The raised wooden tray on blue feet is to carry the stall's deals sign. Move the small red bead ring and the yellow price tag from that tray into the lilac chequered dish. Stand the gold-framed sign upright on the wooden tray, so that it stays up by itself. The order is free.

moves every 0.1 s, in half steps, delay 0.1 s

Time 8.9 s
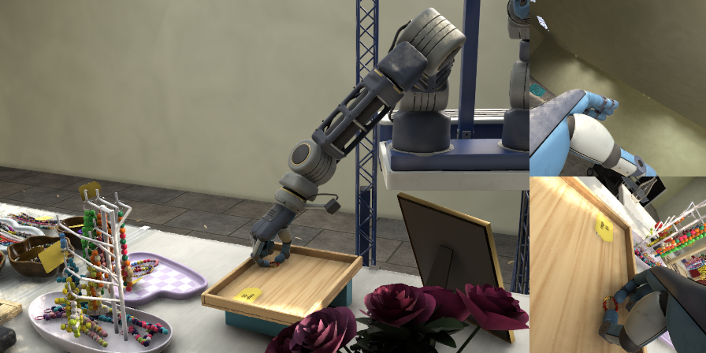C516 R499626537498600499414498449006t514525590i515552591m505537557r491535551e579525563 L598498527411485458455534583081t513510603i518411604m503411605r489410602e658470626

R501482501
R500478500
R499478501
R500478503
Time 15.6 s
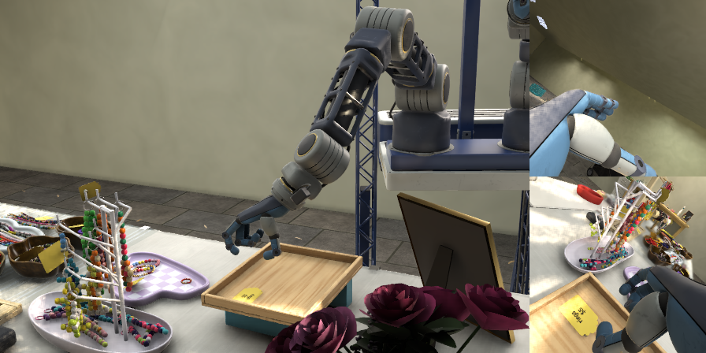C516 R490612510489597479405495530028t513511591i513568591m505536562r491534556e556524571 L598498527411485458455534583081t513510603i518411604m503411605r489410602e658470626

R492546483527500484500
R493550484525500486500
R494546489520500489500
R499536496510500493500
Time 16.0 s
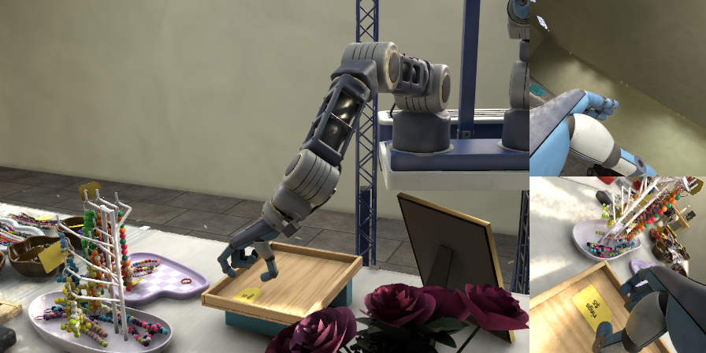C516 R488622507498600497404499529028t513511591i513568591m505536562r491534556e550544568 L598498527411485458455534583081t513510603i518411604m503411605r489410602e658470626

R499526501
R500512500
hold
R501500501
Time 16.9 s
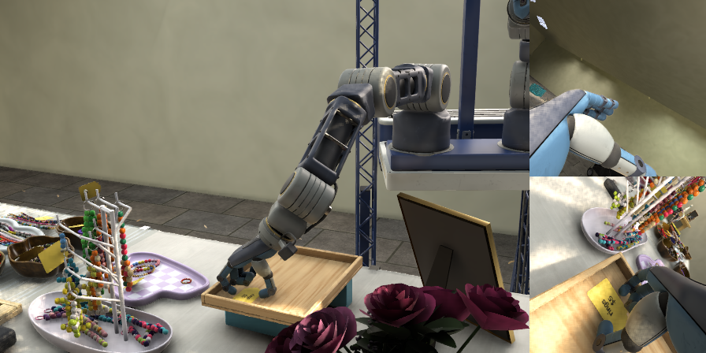C516 R488627507500600500404500529022t513514591i514561591m505536562r491534556e550549568 L598498527411485458455534583081t513510603i518411604m503411605r489410602e658470626

Rt500499500i500499500
Rt500502499i501497499m500500499r500500498
Rt500502499m500500497
R501496501t500504499i501496499r500500497
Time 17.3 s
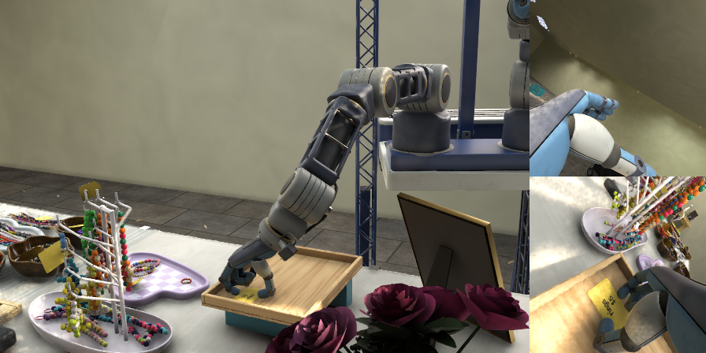C516 R488627507500600500404500529021t514514590i514560591m505536562r491534555e550549568 L598498527411485458455534583081t513510603i518411604m503411605r489410602e658470626

R501492501t500504499i501495499m500500497
Rt500505499i501494499m500500497r500500498
R500492503t500506499i501493498r500500498
Rt500507499i500493498m500500497r500500498
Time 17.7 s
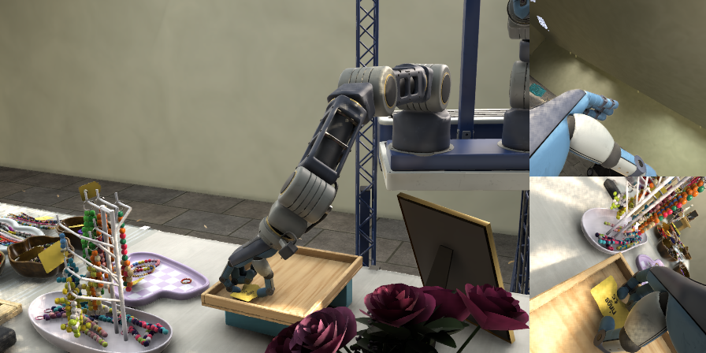C516 R488626507500600500404500529017t514517590i515557591m505537558r491534552e550548568 L598498527411485458455534583081t513510603i518411604m503411605r489410602e658470626

R500494503r500500498
R501494501t501507498i501494498m500500497r500500498
R501492501i501495499r500501498
Rt501503499i501497500m500501499
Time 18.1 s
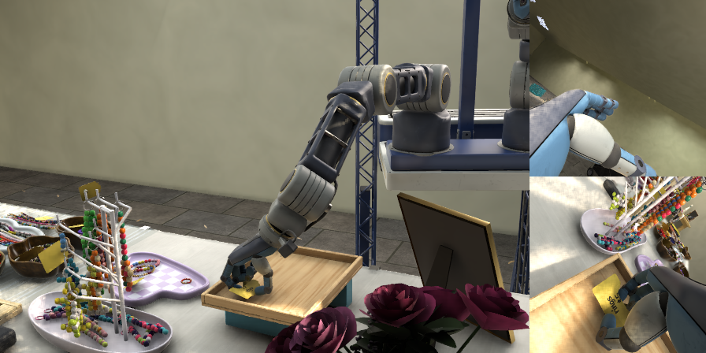C516 R488625507500600500404500529011t514521590i515554590m505537555r491534550e550547568 L598498527411485458455534583081t513510603i518411604m503411605r489410602e658470626

R501494501i500497500r500501499
R500494503
R500492503t500501500i500498500m500500501
R500492503t499500500m500500502r500500501
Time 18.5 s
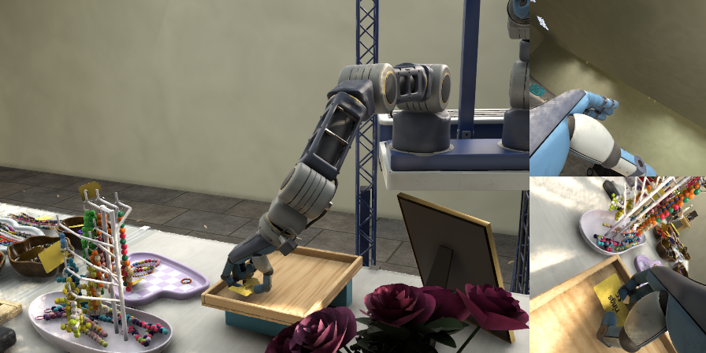C516 R488625507500600500404500529011t514522590i515554591m505537554r491535548e550547568 L598498527411485458455534583081t513510603i518411604m503411605r489410602e658470626

R501490501i500499500m500499503r500500502
R501486501t500499499m500499503r500499503
R501484501m500500503r500499503
R501482501
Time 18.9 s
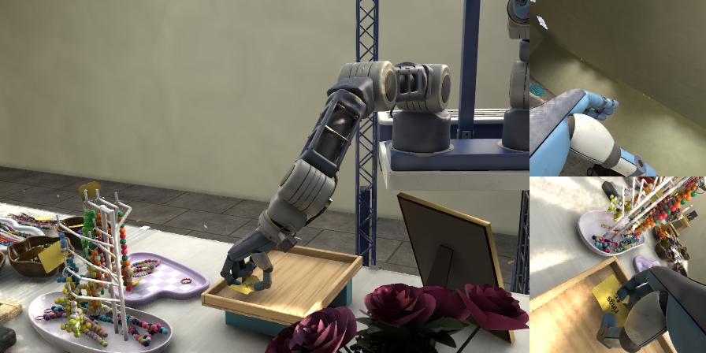C516 R488623507500600500404500529012t514521591i514555592m505537557r491535550e550546568 L598498527411485458455534583081t513510603i518411604m503411605r489410602e658470626

R501482501m500500502r500500502
R501486501
Rm500500502r500500502
hold
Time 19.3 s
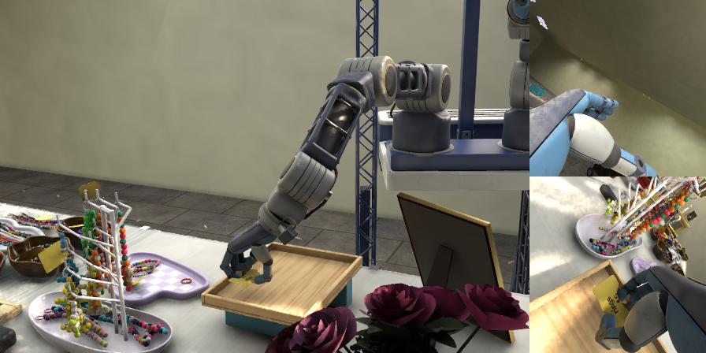C516 R488620507500600500404500529013t514520590i514555592m505537560r491534553e550543569 L598498527411485458455534583081t513510603i518411604m503411605r489410602e658470626

hold
hold
hold
hold
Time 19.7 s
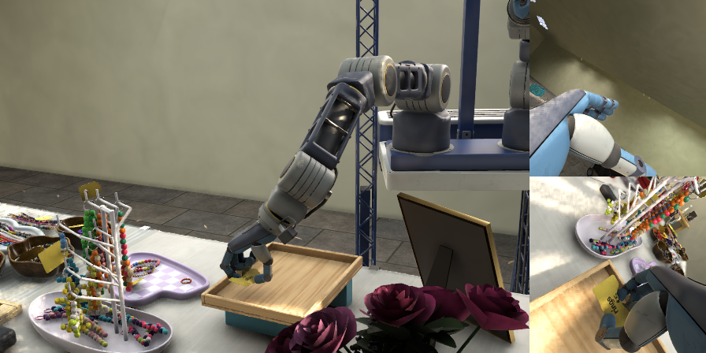C516 R488620507500600500404500529014t514520590i514555592m505537561r491534554e550543569 L598498527411485458455534583081t513510603i518411604m503411605r489410602e658470626

hold
R487484516499502501500e501482504
R472470534494506503500
R453468555490508504500
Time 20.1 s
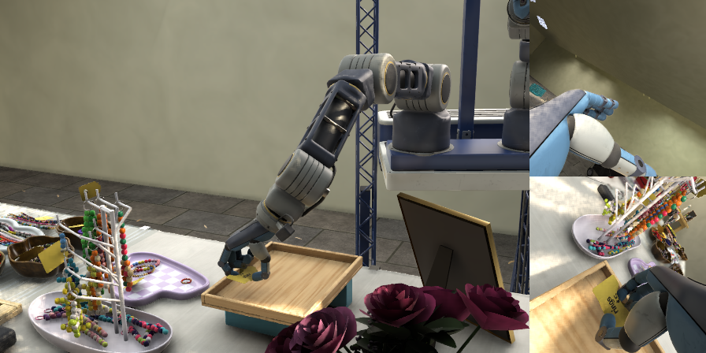C516 R485617510499600498405500531014t514520590i514555592m505537561r491534554e549539570 L598498527411485458455534583081t513510603i518411604m503411605r489410602e658469626

R439480569489510503500
R429490579487512504500
R426496585486512506500
R425498586486512506500
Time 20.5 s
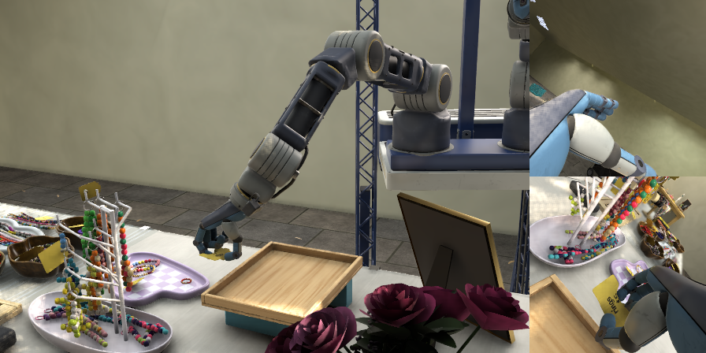C516 R471615525495599489408500538014t514520590i514555592m505537561r491534554e543529578 L598498527411485458455534583081t513510603i518411604m503411605r489410602e658469626

R425500586486512503500
R425504586486512503500e466490537
R425506583486510506500
R431518578486510506500
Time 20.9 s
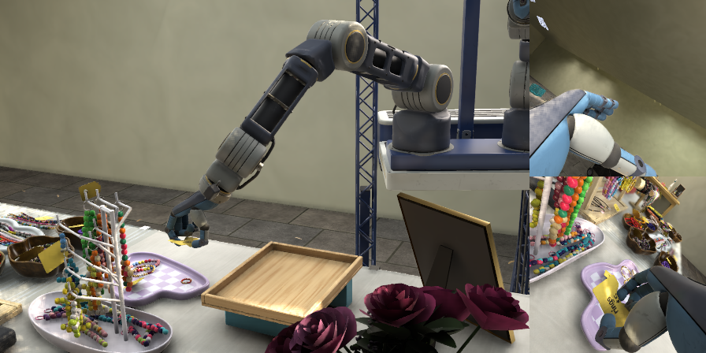C516 R454616542491597479411502546014t514520590i514555592m505537561r491534554e535526587 L598498527411485458455534583081t513510603i518411604m503411605r489410602e658469626

R436534572487510504500
R450556558492508503500
R466570540494506503500
R480574525496504501500
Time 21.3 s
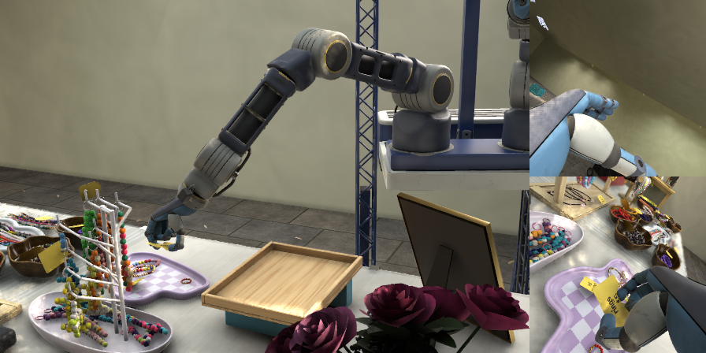C516 R443627554488596473414503551014t514520590i514555592m505537561r491534554e528534591 L598498527411485458455534583081t513510603i518411604m503411605r489410602e658469626

R487568518496502501500
R493554510
R499538504
R501518501
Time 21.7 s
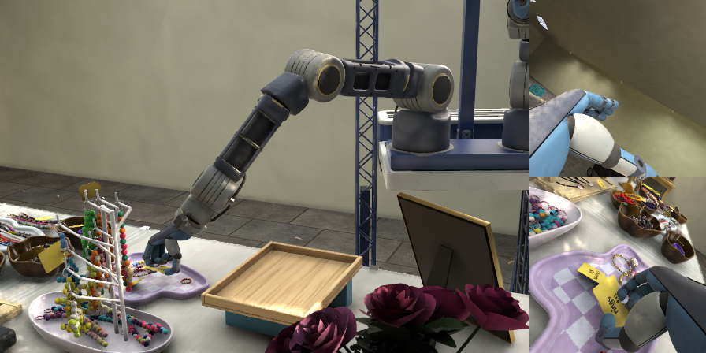C516 R441639557487595472414504552014t514520590i514555592m505537561r491534554e525544591 L597498527411485458455534583081t513510603i518411604m503411605r489410602e658469626

hold
hold
R501498501
Rt499500500i500499499
Rt499500500i500499500
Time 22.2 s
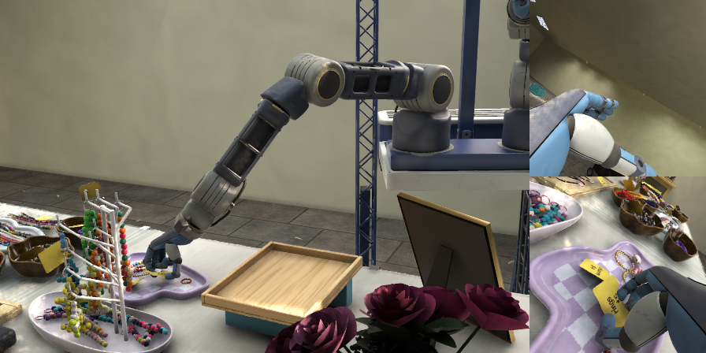C516 R441640557487595472414504551014t514520590i514555592m505537561r491534554e525544590 L598498527411485458455534583081t513510603i518411604m503411605r489410602e658469626

Rt500499500i500501500
Rt500497500i500503500
Rt500495500i500504499
Rt498490501i499512498m500500501r500500501
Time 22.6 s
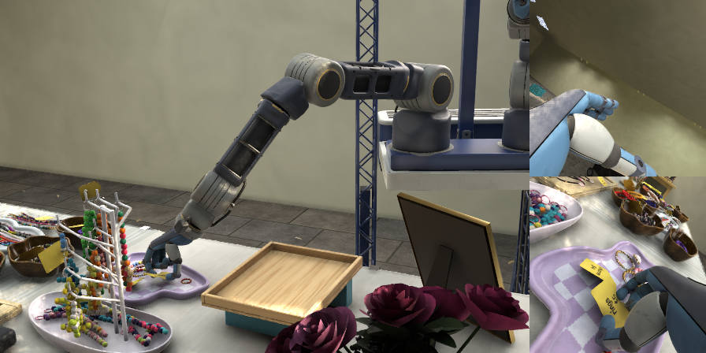C516 R441640556487595472414504551018t514517591i514559593m505537561r491534554e525544590 L598498527411485458455534583081t513510603i518411604m503411605r489410602e658469626

Rt497489500i498512498
Rt497488500i498514499
Rt500498499m500500501
Rt502503499
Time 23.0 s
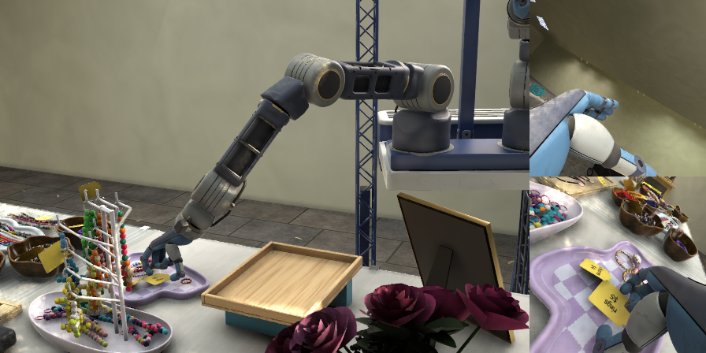C516 R441640556487595472414504551036t511506591i512572591m505537562r491534555e525544590 L598498527411485458455534583081t513510603i518411604m503411605r489410602e658469626

Rt502505499i500498500
Ri500495501
hold
hold
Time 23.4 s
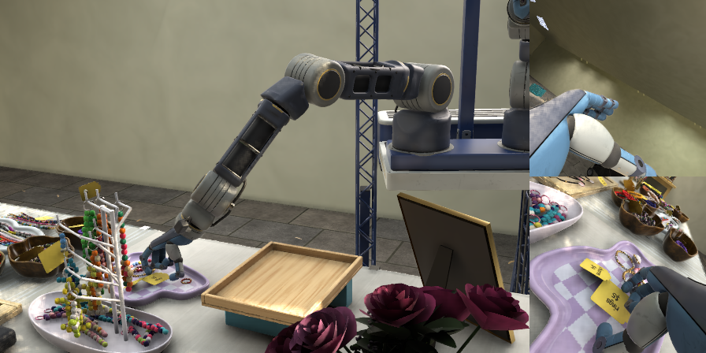C516 R441640556487595472414504551031t513510591i513572591m505537562r491534555e525544590 L598498527411485458455534583081t513510603i518411604m503411605r489410602e658469626

Ri500498500
hold
Rt501505500i501493500
R501498501501502501500t501506500i500498500
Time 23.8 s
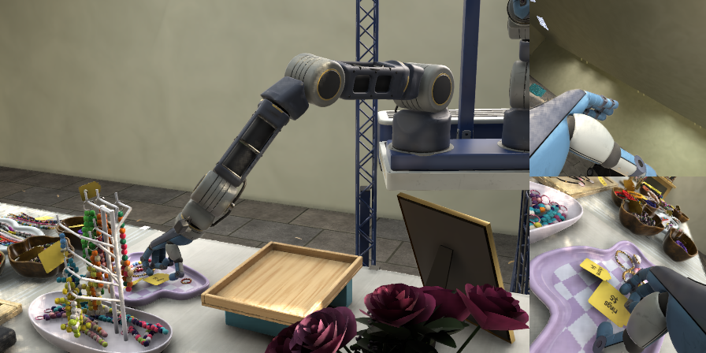C516 R441640556487595472414504551029t513511591i513568591m505537562r491534555e525544590 L598498527411485458455534583081t513510603i518411604m503411605r489410602e658469626

Rt501507499i501493498m500500499r500500499
R501500501500500503500t501514496i502487495m500500497r500500498e509506486
R500500503501502504500t502520493i504480491
R503502500504502507500t502519493i503483492m500500497r500500498
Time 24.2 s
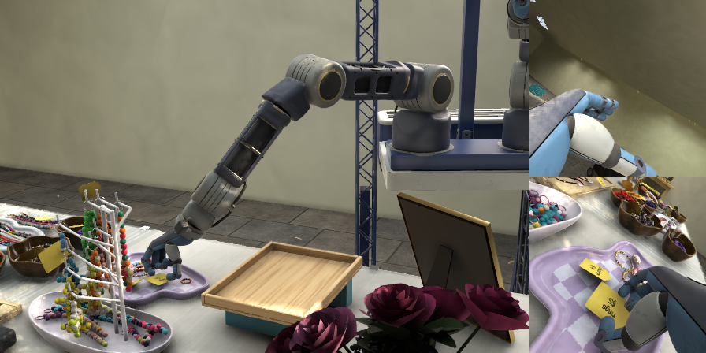C516 R441641557485595473415502552012t514522589i515557589m505537561r491534554e527545588 L598498527411485458455534583081t513510603i518411604m503411605r489410602e658470626

R501500501507504510500t502516495i502487496m500500497r500500498
R501504501508504511500t501506500i500496502r500500498
R501504501507504513500t500499504i500500503m500500497r500500498
R503502500504504510500t499493504i499503503r500500498
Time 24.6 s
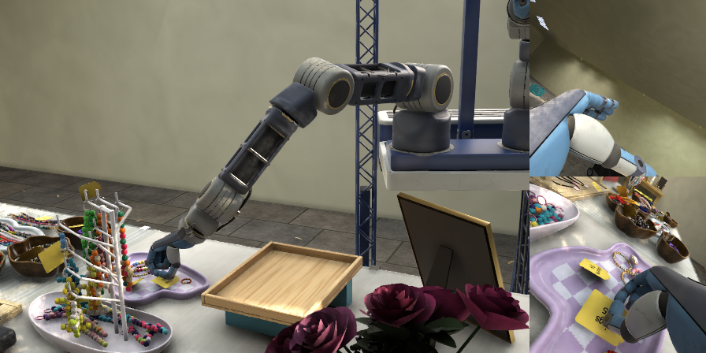C516 R441642557478595478416493554000t515536585i516547587m505537557r491534552e531549583 L598498527411485458455534583081t513510603i518411604m503411605r489410602e658470626

R501498499504504507500t499491503i499505502m500500498r500500498
Rt499491503i499506502m500500498r500501498
R501500501t500499501i500498501r500501498
Rt500502501i500497501
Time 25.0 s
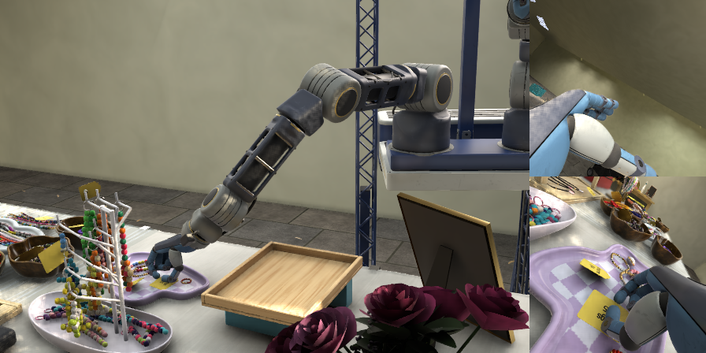C516 R441642557474595481418488556004t514528589i515552590m505537555r491535549e533550581 L598498527411485458455534583081t513510603i518411604m503411605r489410602e658470626

Ri500497501m500500501r500500501
Rt500501501i500499500m500500503r500500502
R501500501m500500504r500499503
R501502501m500500504r500499503
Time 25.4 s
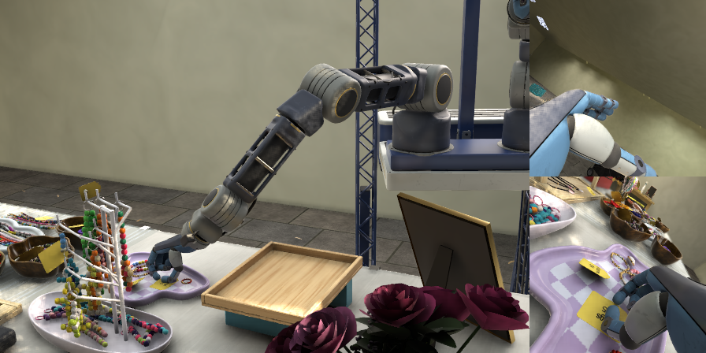C516 R441642557474595481418488556000t515531589i515549591m505537556r491535550e533550581 L598498527411485458455534583081t513510603i518411604m503411605r489410602e658470626

R501504501r500499503
Rt500499501m500500502
Rm500500502
Ri500501500r500500501
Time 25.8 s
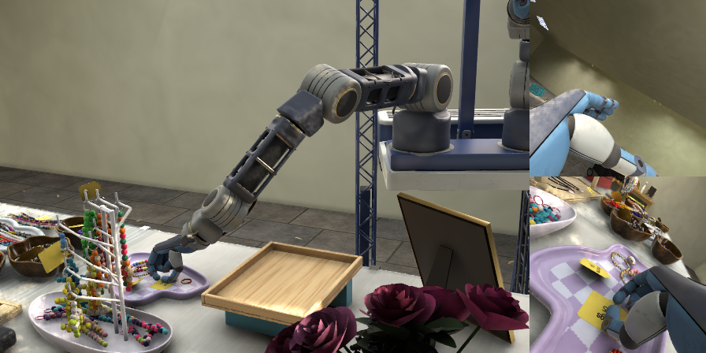C516 R441642557474594481418488556000t515531589i515550591m505537560r491534553e533551581 L598498527411485458455534583081t513510603i518411604m503411605r489410602e658470626

Rt500498501
Rt499494502i499504500m500500501r500500501
Rt499488502i499511500m500500502r500500502
Rt498484502i498514500
Rt499484502
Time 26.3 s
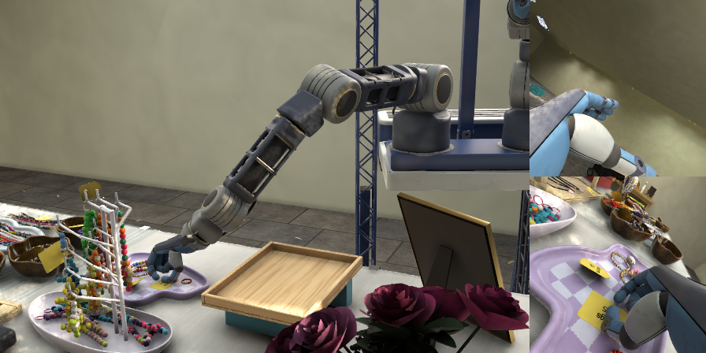C516 R441642557473594481418488556006t515528589i514556591m505537562r491534555e532551581 L598498527411485458455534583081t513510603i518411604m503411605r489410602e658470626

Rt498486502
Rt498487502
Rt498488501
Rt499489501
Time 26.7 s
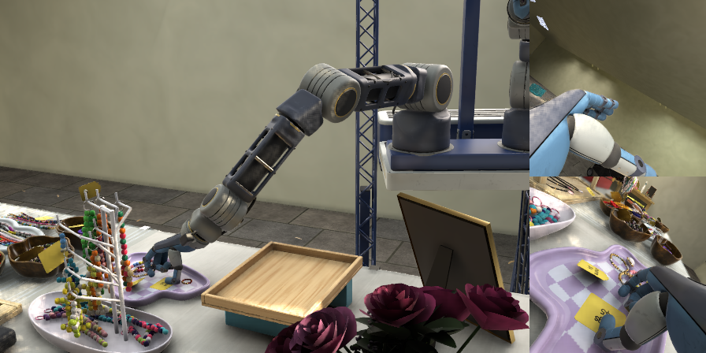C516 R440642557473594481418488556020t514517590i513564591m505537562r491534555e532550581 L598498527411485458455534583081t513510603i518411604m503411605r489410602e658470626

hold
Rt499492500
hold
hold
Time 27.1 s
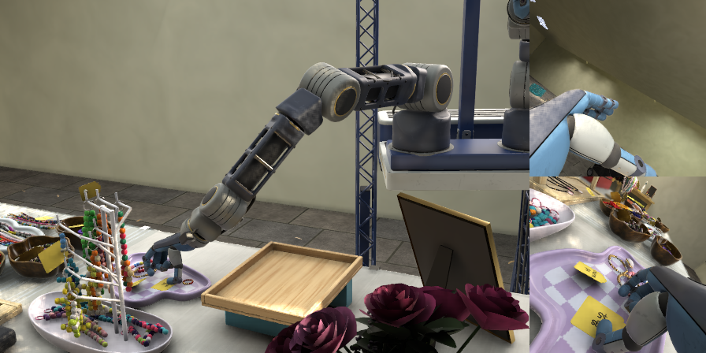C516 R440641557474594480418489556026t514512591i513564591m505537562r491534555e532550582 L598498527411485458455534583081t513510603i518411604m503411605r489410602e658470626

Rt500495499
hold
Rt500496498
Rt500497498
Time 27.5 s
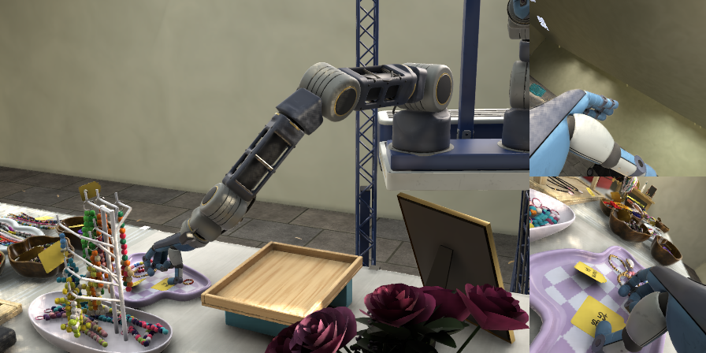C516 R441641557474594480418489556027t515510591i513564591m505537562r491534555e532550581 L598498527411485458455534583081t513510603i518411604m503411605r489410602e658470626

Rt500498498
Rt500499498
R504496501t500500498
R504474501t501500498
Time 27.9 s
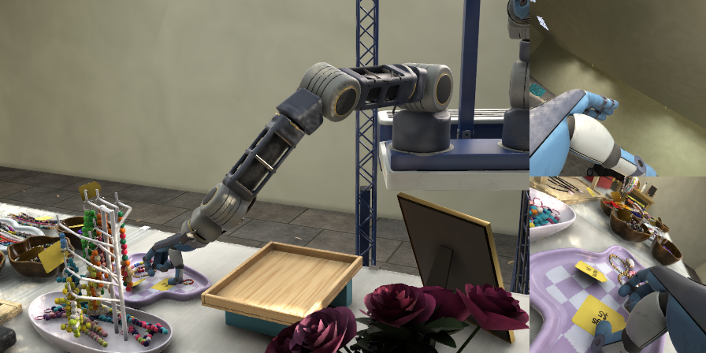C516 R441641557474594480418489556027t515511590i513564591m505537562r491534555e532549581 L598498527411485458455534583081t513510603i518411604m503411605r489410602e658470626

R506446497500498500500t500501499
R514424494499496499500t499502500
R531418486499492499500
R550420476499486496500
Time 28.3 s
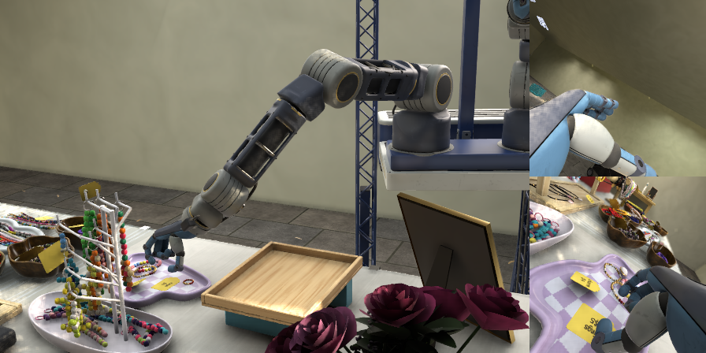C516 R443630556475595479417490554025t515513590i513564591m505537562r491534555e536536582 L598498527411485458455534583081t513510603i518411604m503411605r489410602e658470626

R565426469497482492500t499501500e542412500
R575432465497480489500
R579434463499480490500
R579436463497478492500
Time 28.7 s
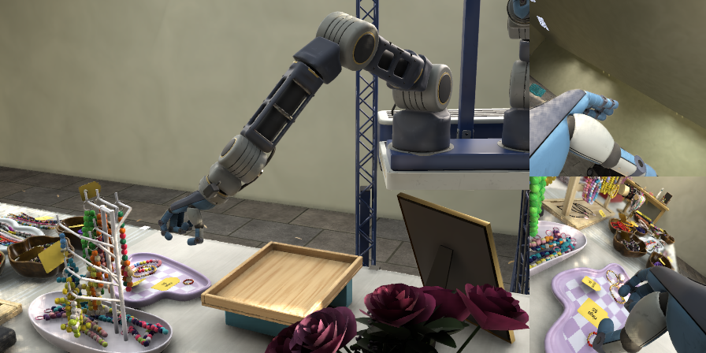C516 R457615548484595475410496543024t513514590i513564591m505537562r491534555e545518583 L597498527411485458455534583081t513510603i518411604m503411605r489410602e658469626

R581436462496478490500
R581436462497478489500
R579434463497480489500
R579434461497480489500
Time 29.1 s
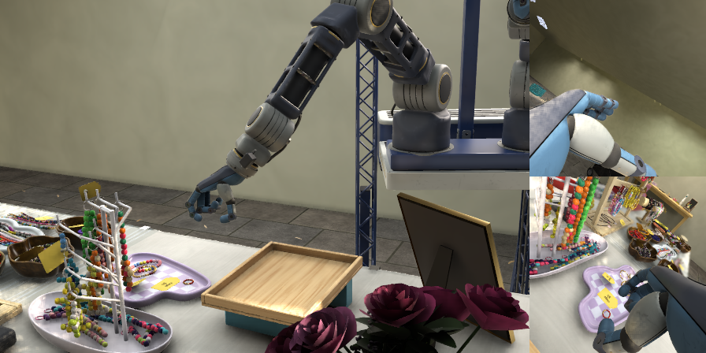C516 R475602540494596471404503528024t513514590i513564591m505537562r491534555e551503590 L598498527411485458455534583081t513510603i518411604m503411605r489410602e658469626

R579436461496478490500e527450535
R579436463496478490500e525456534
R582438461497478489500
R579438461497478489500
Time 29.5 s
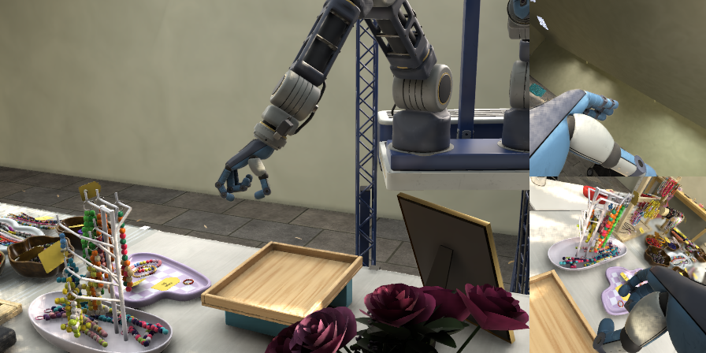C516 R492588531506595469401510512024t513514590i513564591m505537562r491534555e557493598 L598498527411485458455534583081t513510603i518411604m503411605r489410602e658470626

R581444459497478489500
R583452459496478490500
R583460459496478490500
R585468458497476489500
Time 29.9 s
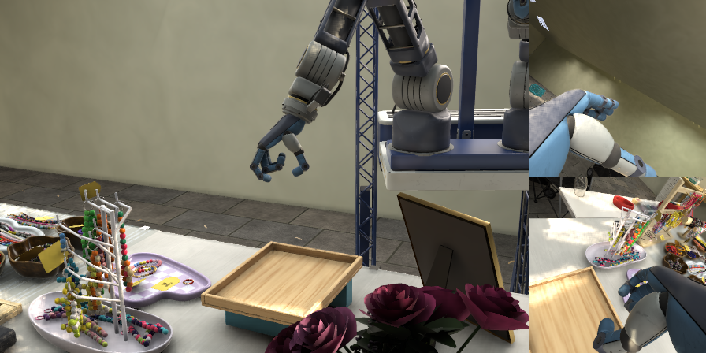C516 R508578523517593469401517498024t513514590i513564591m505537562r491534555e559489602 L598498527411485458455534583081t513510603i518411604m503411605r489410602e658470626

R583476459497476489500
R583484459497478489500e510498496
R583492459496478490500
R583498459496478490500
